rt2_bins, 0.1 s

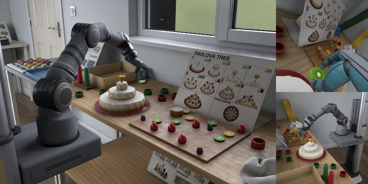R 565 114 139, 0 0 -100, 30 -95 0, 19, tips 12 17 104, 13 60 105, 5 38 54. Base. Camera -300 -832 515, 63 71 -32, 75 -66 -1

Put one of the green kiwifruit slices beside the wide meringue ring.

0 130 145 133 127 128 142 242 128 128 128 128 128 128 128 128 128 128 128 128
